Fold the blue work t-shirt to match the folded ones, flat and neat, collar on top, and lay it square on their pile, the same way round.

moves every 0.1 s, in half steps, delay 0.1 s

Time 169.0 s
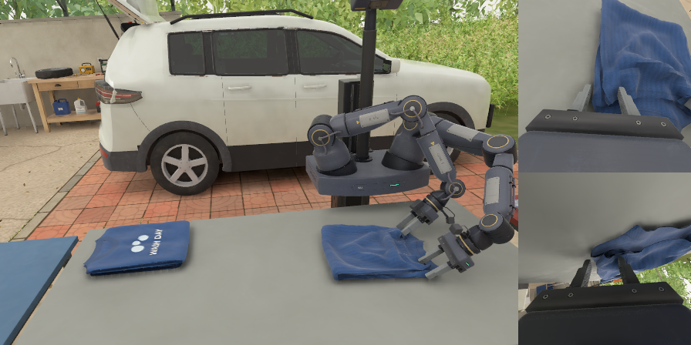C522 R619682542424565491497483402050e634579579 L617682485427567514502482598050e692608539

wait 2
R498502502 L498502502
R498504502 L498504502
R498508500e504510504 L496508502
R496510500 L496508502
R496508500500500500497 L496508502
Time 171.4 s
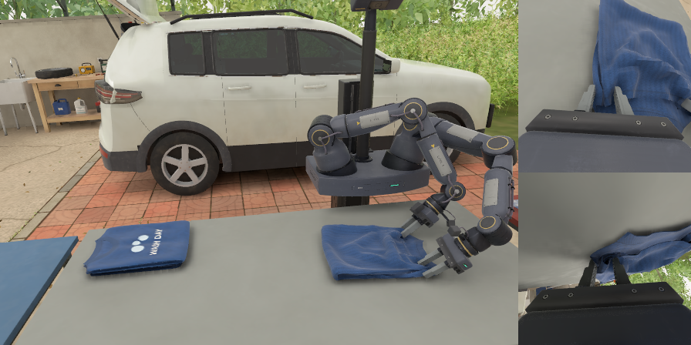C522 R619684539424564489497480402029e634581579 L617684487427566516503480598028e692609539

R498502496498500500500 L499502508502500498493
R496502496498500500490 L499502508502500498490
R496502496 L499500508502500500500
R496502496498500498496 L497500508502500500490
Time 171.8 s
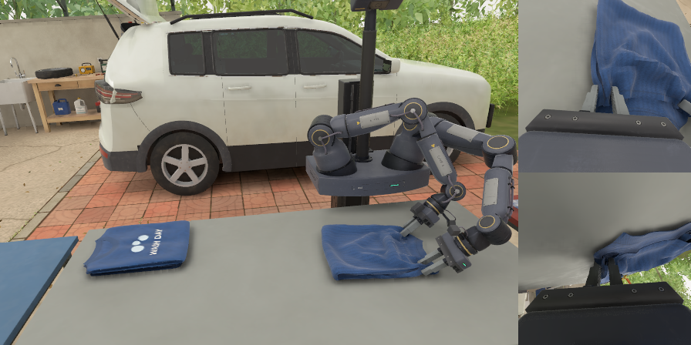C522 R619683538424564488497478402013e634581580 L617683488427566517502478597020e693609539

R496502496 L499502508502500498494
R496502496498500500500 L499502508502500498500
R498502496498500500500 L497500506502500498494
L498500504500500500504
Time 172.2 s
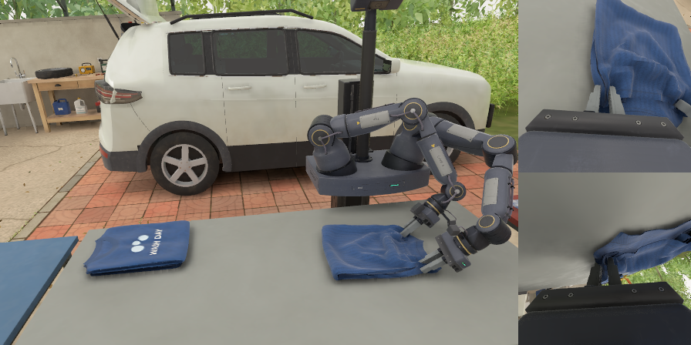C522 R619683537424564487497477403010e634581579 L617683489427566518502476597015e693609540

R498502500 L498502504500500500510
R498502502500500498497 L500502504500500500497
hold
R498502500500498498497
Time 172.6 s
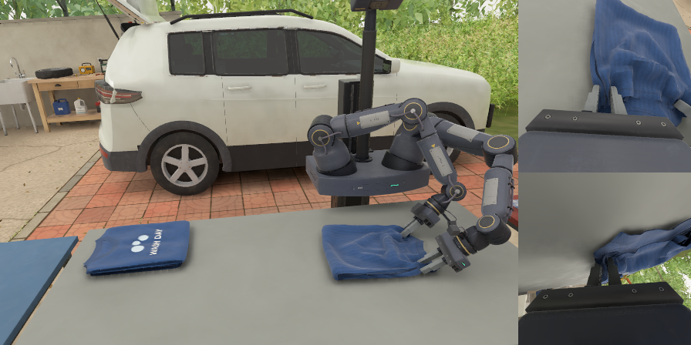C522 R619683537424564487497477403009e634582579 L617683489427566518502476597020e693609540

hold
R498502502500500500500
R496502502
hold
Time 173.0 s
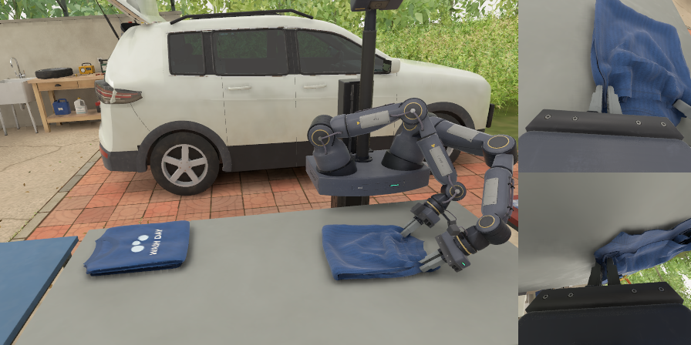C522 R619683537424564487497477403008e634581580 L617683489427566518502476597008e693609540

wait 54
R496496502500500498500 L498496502498500498500
R496492502502498496500 L496492502498500496500
R494486501503498494500 L494484501496502496500
R492480501503498492500 L492478501497502494500
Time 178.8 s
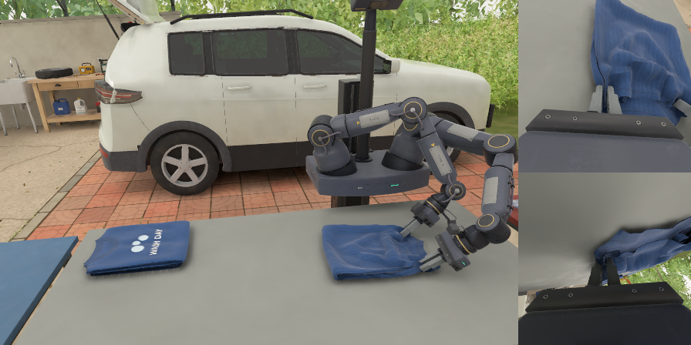C522 R618683537425565487497477403008e634580579 L617683489428567518502476597008e693608540

R490472501503498490500 L492472503495502493500
R490466503505498490500 L490466503495500491500
R490464503505498490500 L492466501495500491500
R490464501505498490500 L492464501495502491500
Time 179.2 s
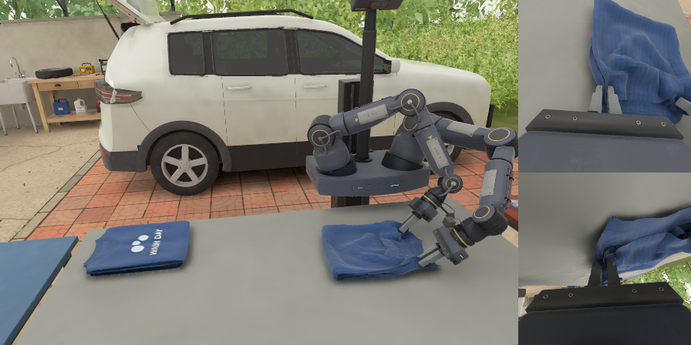C522 R617678537429570488497480402008e631572579 L615678489431570517502479598008e693601539

R488464501505500488500 L492466501495502491500
R488466501505500488500 L490466501495502491500
R490470501505498490500 L490470501495502491500
R492474503503498494500 L492474501495502493500
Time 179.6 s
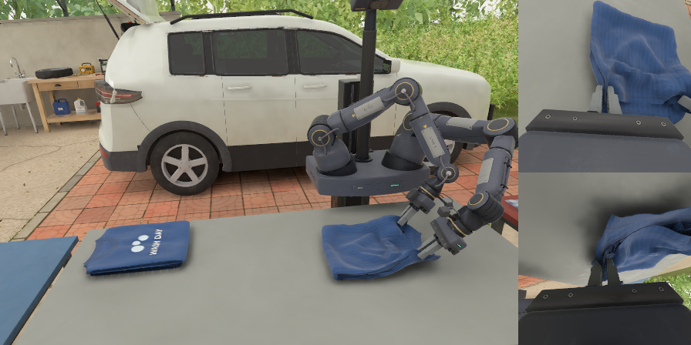C522 R615671537435576490497484401008e625562578 L614671489436575515502483598008e691593539

R494480501502498496500 L494480503496500496500
R496486502502500496500 L496486502e500492502
L498492502498500498500e502502500
R498496502 Le500504498
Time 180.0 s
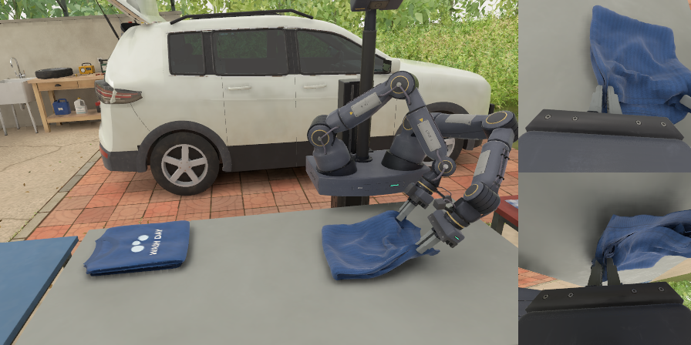C522 R614667537438578491497486401008e621557578 L613667489438578513502485599008e690589540

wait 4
L498498502
hold
hold
hold
R498494502500498498500 L498492502500500498500
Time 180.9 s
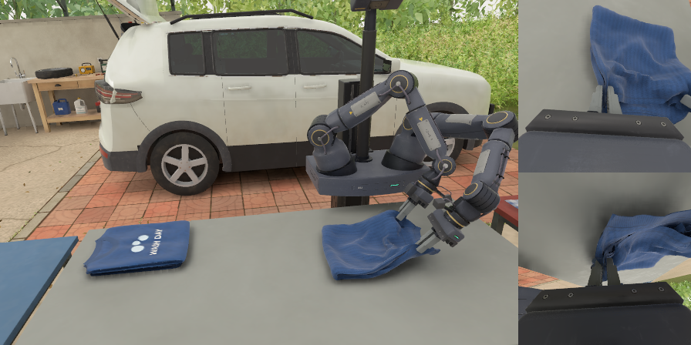C522 R614666537438578491497487401008e621556578 L613666489439578513502486599008e691589540

R498488504500498496500 L500486502498500496500
R498480504501496494500 L500478502499498494500
R497476506501496492500 L502472502499498492500
R499468506501496488500 L504464502499498488500
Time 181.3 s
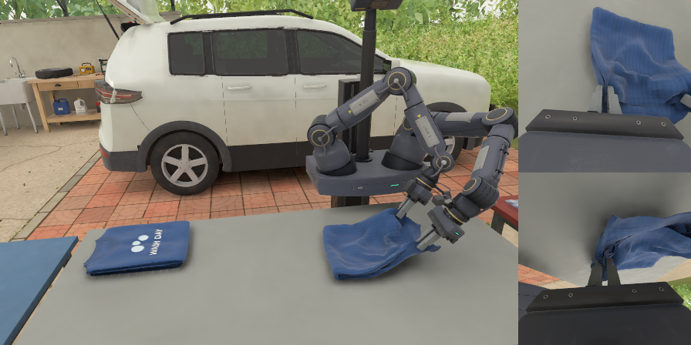C522 R614663537441580490499487401008e619554578 L613663489441580512501486599008e690586540

R499464506503496488500 L506460503497498486500
R499462506503494488500 L506458505497496486500
R499462506503494486500 L508458505497496486500
R499460506503494486500 L510456505497496486500
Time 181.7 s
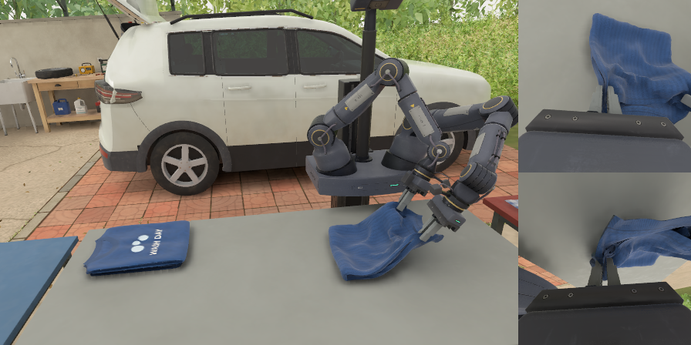C522 R614656538448585490501489401008e613546580 L614656490449585510498487599008e688577542

R499460506503494486500e461464512 L512456503497498486500
R501460506503494488500e462468515 L510458503497498486500
R501460506503494488500 L512458505497496486500
R499460506503494488500 L512458505497496486500
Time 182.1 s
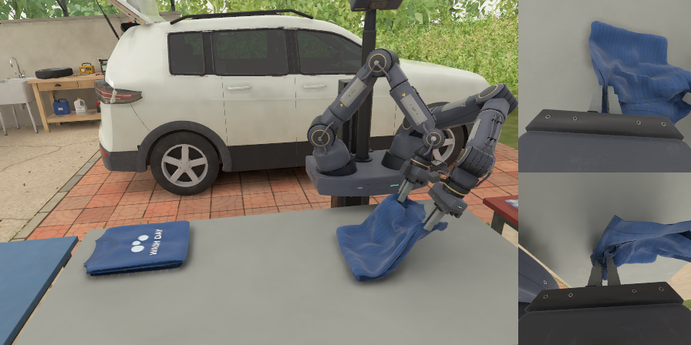C522 R614648539457590490505491401008e604538582 L617647490458590507495490599008e686568545

R499460506501494486500 L512458505499496486500
R501460506501494488500 L511458507501496488500
R503458506503494488500 L515456507501494488500
R505460509503494488500 L517460508501494488500
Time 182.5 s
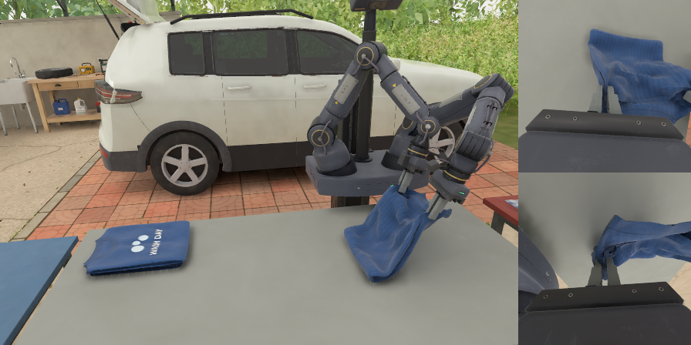C522 R615640540466593489508492401008e594531584 L620638491466594506491491599008e683560548

R507458507503494488500 L517460508499496486500
R507460507503492488500 L517460508499496486500
R509458507503492488500 L519458510501496488500
R511458509503492488500 L523458508501494488500
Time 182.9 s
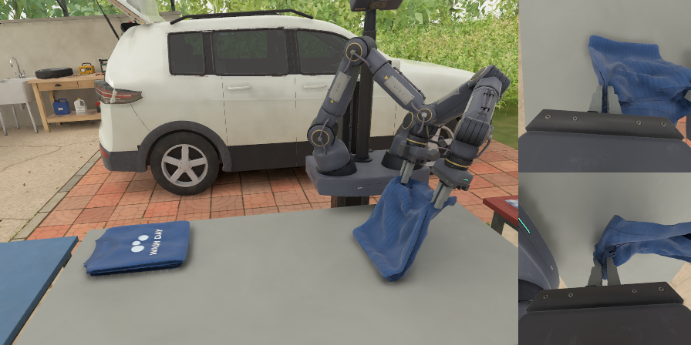C522 R617632541475596490513493401008e585527586 L624630492475597505486492599008e681554552

R511458507501494488500 L523460510501494488500
R511460507501494488500 L523460510501494488500
R511460509503492486500 L523462510501494488500
R513462509503492488500 L521464508501496488500
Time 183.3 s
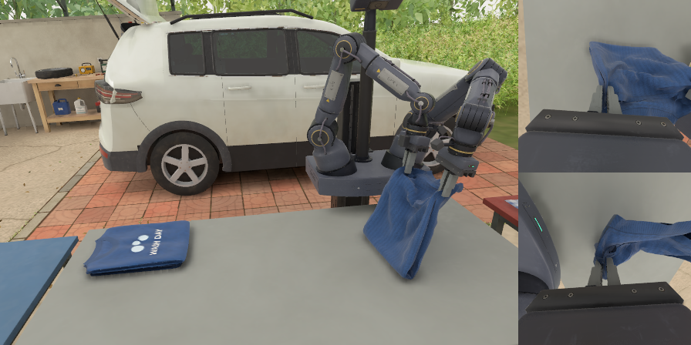C522 R619624542484598490517493402008e577524588 L629622494482598505482492598008e680549556

R513460507503492488500 L523462508501496488500
R515462507503494488500 L525462510503496488500
R515462507503494486500 L525464510503494488500
R517462510503492486500 L527464511503494488500
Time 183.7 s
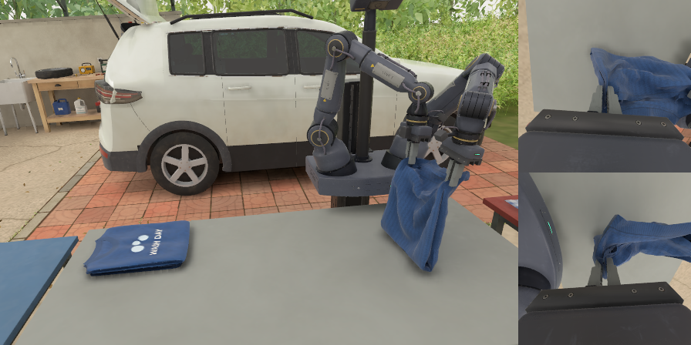C522 R622616543493599492521494402008e570522589 L634615496491599506478492597008e679546559

R519462510503492488500 L527466513503494488500
R521462510503492488500 L529464513503496488500
R521464510503494488500 L529464511501496488500
R519468508503494490500 L527470511501496490500
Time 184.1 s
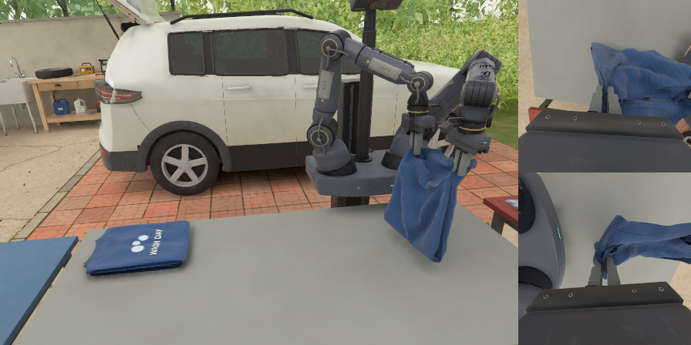C522 R627608545503600494526494404008e565522590 L640608498498600508474492596008e678543561

R517472508503494492500 L523476510503496490500
R513480507501496494500 L517482508503496492500
R510484505501498494500 L512486505
hold
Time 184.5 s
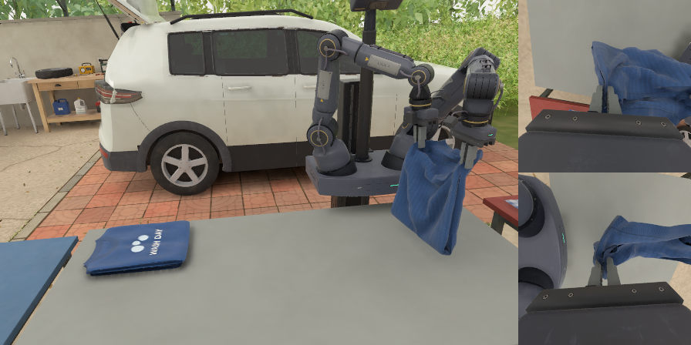C522 R630603546508600496529494404008e563521590 L644604499504599509470492595008e677541563

hold
hold
hold
hold
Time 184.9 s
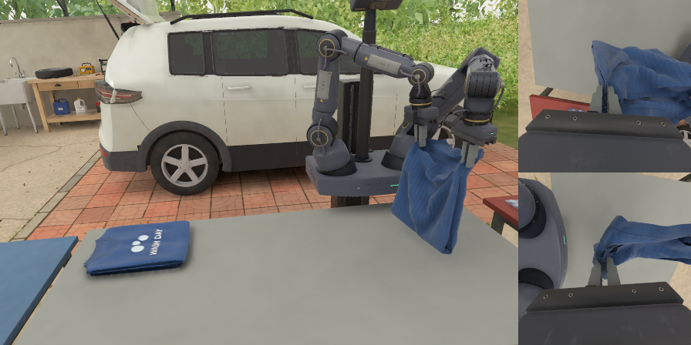C522 R630603546509600496529494404008e563521590 L645603499504599509470492595008e678541563

hold
hold
hold
hold
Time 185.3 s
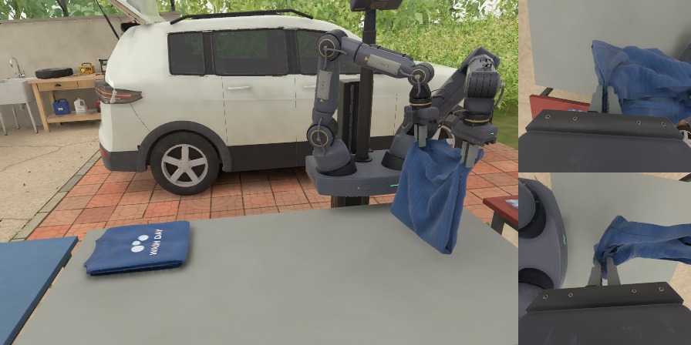C522 R630603546509600496529494404008e563521590 L645603499504599509470492595008e678541563

hold
hold
hold
hold
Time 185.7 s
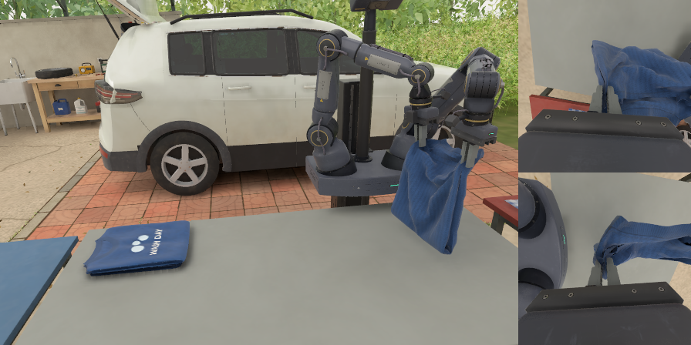C522 R630603546509600496529494404008e563521590 L645603499504599509470492595008e678541563

B500497499
B499492498
B498485497
B498478496
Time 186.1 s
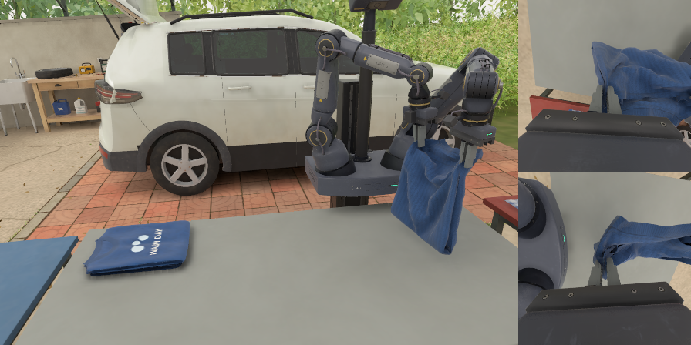C522 R628603546509600496529494404008e561521590 L643603499504599509471492595008e676541563

R496498504 B497470494
B497465493
B496459491
B495453490
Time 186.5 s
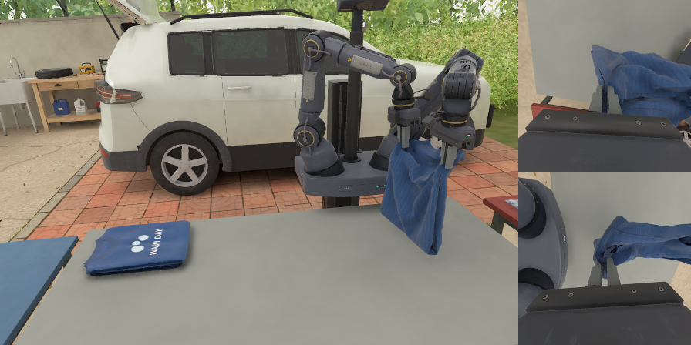C522 R614603546509600496527494404008e549521591 L627603498504599509473492596008e664541562

B494448489
B494442488
B493438487
B493435487
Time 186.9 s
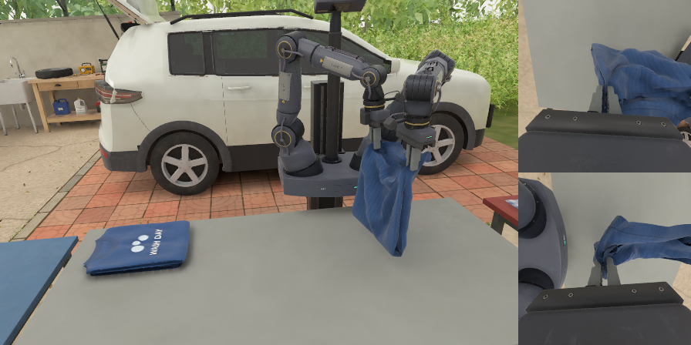C522 R589603546509600496524494403008e527521593 L601603498505599509476492597008e641541561

B493431486
B492427485
B492426484
B491424484
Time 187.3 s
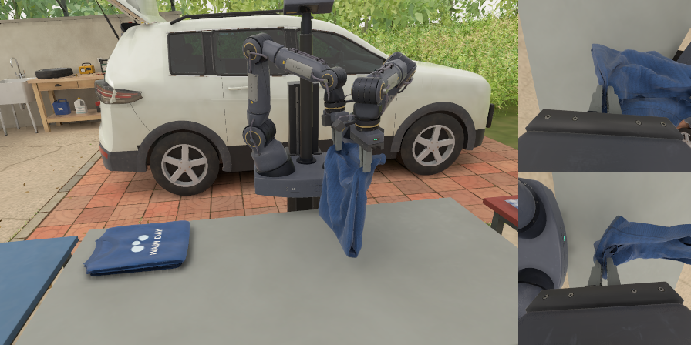C522 R557603547509600495520494402008e498521597 L567603499505599509480492598008e610541560

B492423484
B492424484
L502498502 B492424484
B491424484
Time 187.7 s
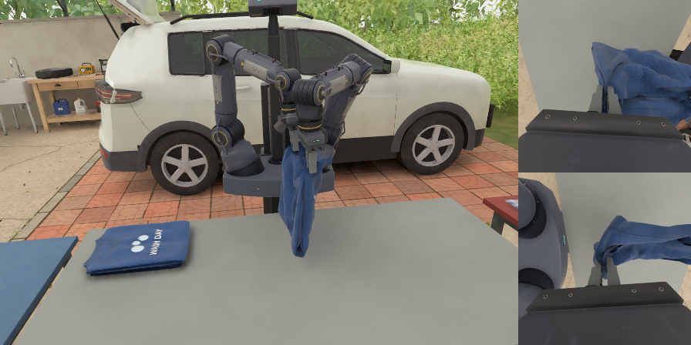C522 R522603550508600495515494401008e465521603 L529603502505599509484492598008e575541561

B492427485
B492427485
B492431485
B492433485
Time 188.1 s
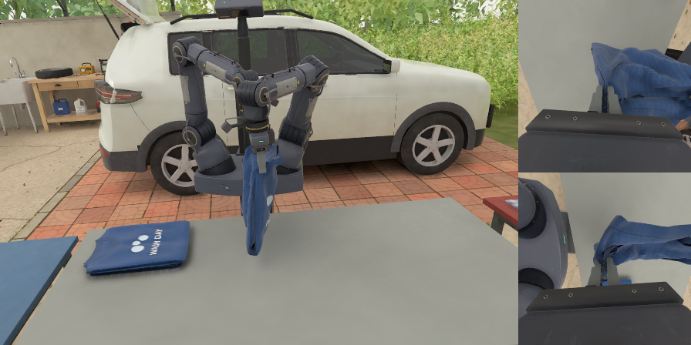C522 R488603555508600495511494401008e433521610 L493603506506599508488492599008e542541563

B493438487
B494443489
B495447489
B495453490
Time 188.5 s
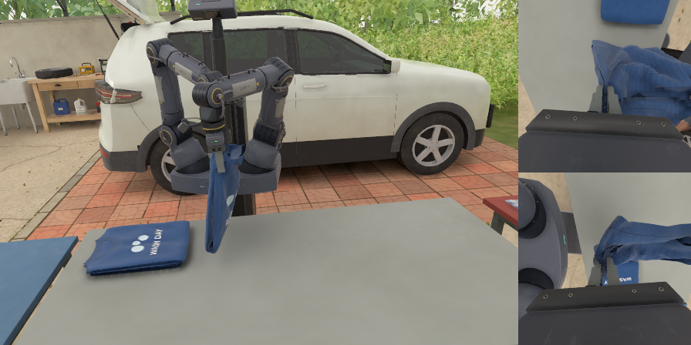C522 R460603560508600494507494400008e406521617 L463603511506599508492492599008e513541566

B496459491
B496464493
B497470494
B498477495
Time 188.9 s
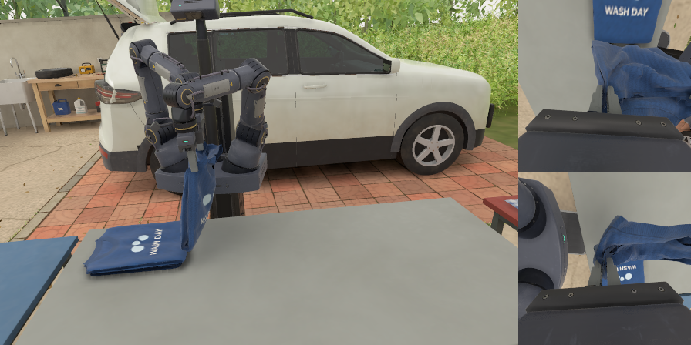C522 R441603564508599494505494400008e388521623 L444603515507599508494492600008e493541569

B499483496
B499490498
hold
hold
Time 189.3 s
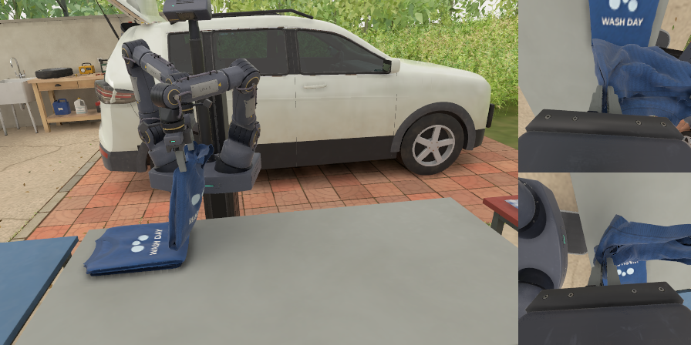C522 R434603565508599494504494400008e380521625 L436603516507599508495492600008e485541570

hold
hold
hold
hold
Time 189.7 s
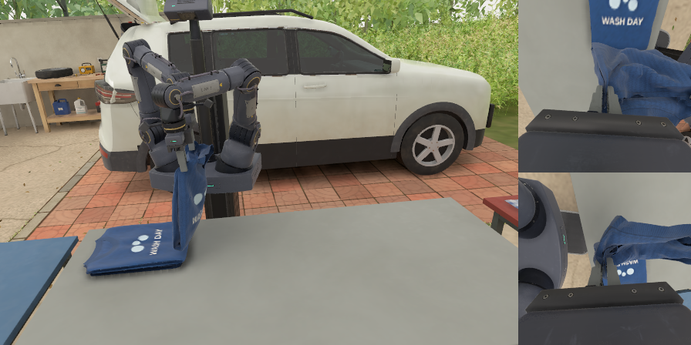C522 R435603565508600494504494400008e380521625 L437603516506599508495492600008e485541570

hold
hold
hold
hold
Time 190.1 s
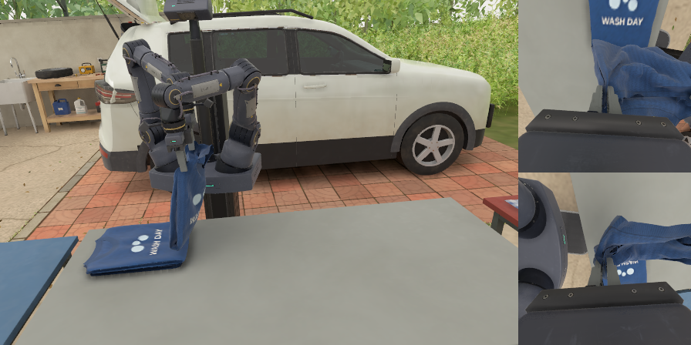C522 R435603565508600494504494400008e380521625 L437603516506599508495492600008e485541570

hold
hold
hold
hold
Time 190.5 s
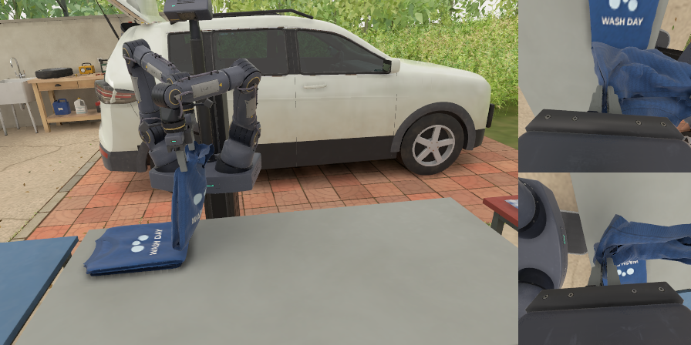C522 R435603565508600494504494400008e380521625 L437603516506599508495492600008e485541570

hold
hold
hold
hold
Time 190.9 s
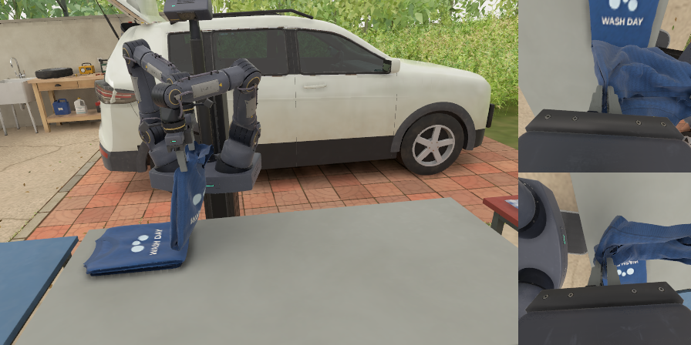C522 R435603565508600494504494400008e380521625 L437603516506599508495492600008e485541570

R500500502 L504500501
R502502502500498498500 L509502503500498498500
R504504501499498496500 L514502502499498496500
R504504499501496494500 L514504502499498494500
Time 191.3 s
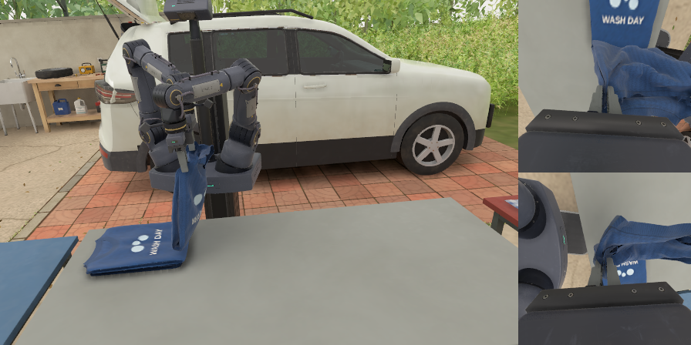C522 R435603565509599494505494400008e381521625 L438604516507599508495492600008e485541570

R504506499501496494500 L516506499501496494500
R506508497501496494500 L516508499501496494500
R506508499499494494500 L514508500501496494500
R504508499499494492500 L508508501501496492500
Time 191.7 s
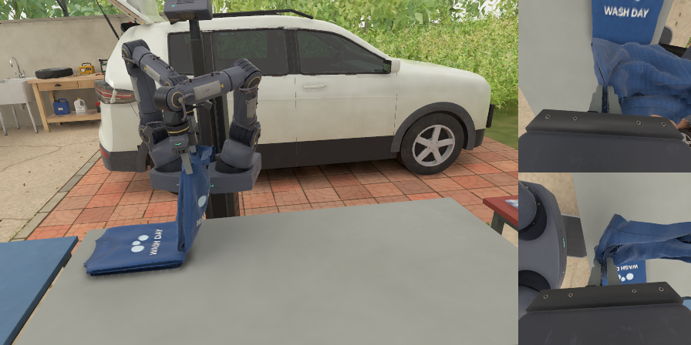C522 R436605564513599495507494400008e380522624 L441605516511599509492492599008e485541570

R502510500501494492500 L504510499501496492500
R498510500501496492500 L502510498499496492500
R496510501501496492500 L498510498499496492500
R490510500501498492500 L490510500501498492500
